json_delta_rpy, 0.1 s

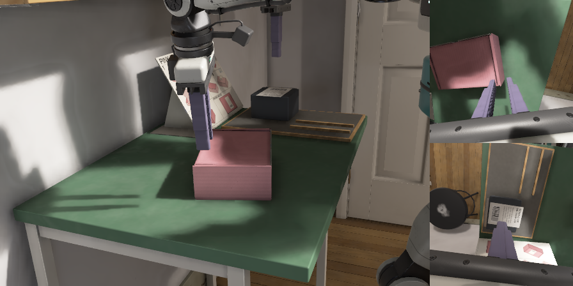R 431 -456 1002, 1 2 -100, 36 93 2, 0. L 584 134 937, -2 -21 -98, 3 98 -21, 26. Camera 481 904 1200, 10 -94 -33, -99 -9 -5

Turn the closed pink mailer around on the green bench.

{}
